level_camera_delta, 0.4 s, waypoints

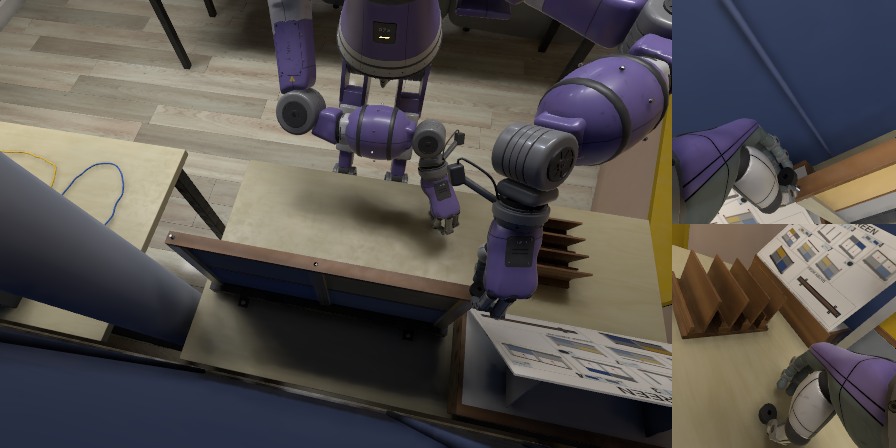R 224 854 407, 0 100 0, 35 0 -94, 39, tips 15 20 124, 24 74 125, 7 74 125, -10 40 66. L 198 570 151, 0 100 -1, 3 1 100, 17, tips 15 -32 124, 23 -65 125, 6 -63 124, -10 -40 57. Base. Camera 1657, -4 91 42, 100 4 0

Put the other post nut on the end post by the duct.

R500510500500500500499t500500500i500500500m500500500r500501500 L501500501501501500485t502486495i499509497m500504498r500502502 B500500500
